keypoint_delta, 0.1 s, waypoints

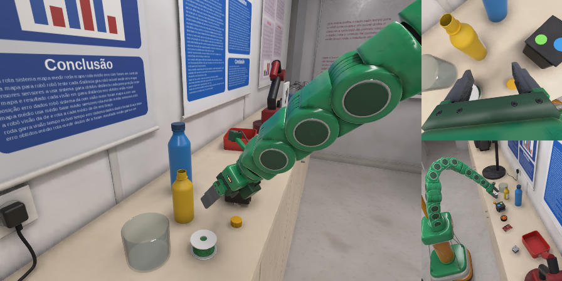R 19 313 500, -48 77 42, 74 10 66, 78. Camera 404, 0 32 95, 100 1 0

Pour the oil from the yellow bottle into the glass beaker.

R501508494478476502474474522
